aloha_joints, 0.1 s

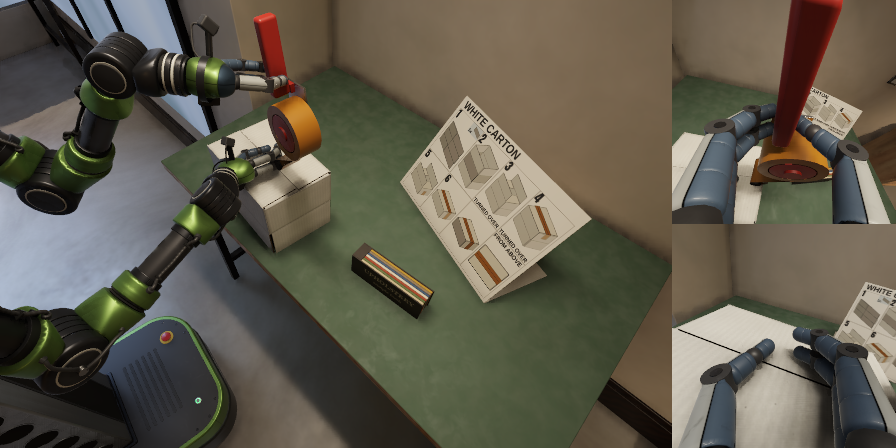R joints -18 2 99 51 -49 29, 643 22 209, 95 27 -19, 31 -90 30, 19, tips 0 -19 146, 12 18 147, -12 17 146. L joints -34 20 122 7 -60 109, 627 -83 468, 93 -3 -36, 5 -97 22, 16, tips 0 18 145, 12 -15 147, -12 -16 146. Torso joints 659. Base. Camera 358 -618 855, 35 47 -81, 80 -60 0
[-0.600, 0.355, 2.136, 0.129, -1.051, 1.907, 0.13, 0.000, 0.018, 0.145, 0.012, -0.015, 0.147, -0.012, -0.016, 0.146, -0.310, 0.027, 1.729, 0.898, -0.847, 0.499, 0.15, 0.000, -0.019, 0.146, 0.012, 0.018, 0.147, -0.012, 0.017, 0.146, 0.659, 0.000, 0.000, 0.000]

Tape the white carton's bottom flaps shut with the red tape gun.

[-0.682, 0.381, 2.027, 0.047, -0.967, 1.946, 0.01, 0.000, -0.003, 0.136, 0.012, 0.003, 0.140, -0.012, 0.003, 0.138, -0.311, 0.028, 1.712, 0.896, -0.841, 0.482, 0.18, 0.000, -0.022, 0.147, 0.012, 0.019, 0.147, -0.012, 0.017, 0.146, 0.659, 0.000, 0.000, 0.000]
